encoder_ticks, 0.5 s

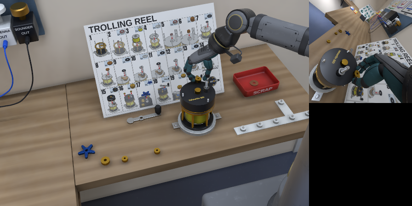R joints 54 76 87 90 -54 57 -41, 535 73 965, 1 -1 -100, 35 94 -1, 22, tips 12 22 105, 20 56 105, 6 57 105. Torso joints 578. Base. Camera -220 350 1658, 70 -13 -70, -23 -97 -6
2658,2914,3040,3076,1434,2702,1586,22,12,22,105,20,56,105,6,57,105,578,0,0,2048

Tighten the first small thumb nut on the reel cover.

2351,3000,3065,2594,1498,3212,905,11,13,30,105,20,56,105,6,52,105,579,0,0,2048
